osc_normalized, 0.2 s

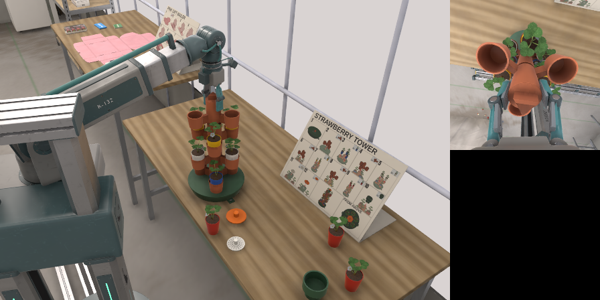R 284 -502 1071, 0 0 -100, -84 -54 0, 51. Base. Camera -874 -339 1729, 79 -14 -59, -18 -98 -2

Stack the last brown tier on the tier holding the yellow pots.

[0.000, 0.000, -0.027, 0.000, 0.000, 0.000, 0.14, 0.000, 0.000, 0.000]
